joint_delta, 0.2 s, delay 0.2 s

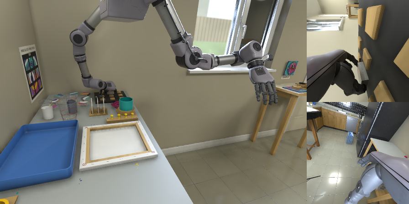R joints 29 2 67 -36 -97 119, 557 -412 251, 28 -10 -95, -47 -88 -5, 96, tips 15 -12 123, 26 105 124, 5 106 125, -16 106 122, -40 102 103. L joints -49 15 60 -119 -54 113, 4 474 34, 5 83 -56, -99 -2 -11, 33, tips 15 -14 124, 23 -79 126, 5 -45 63, -12 -43 55, -28 -40 51. Torso joints 782. Base. Camera -204 -852 474, 39 84 -37, 92 -39 6

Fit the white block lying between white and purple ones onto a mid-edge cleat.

L499499501500501499502t500501500i500499500m500500500r500501501l500500500 B500500500
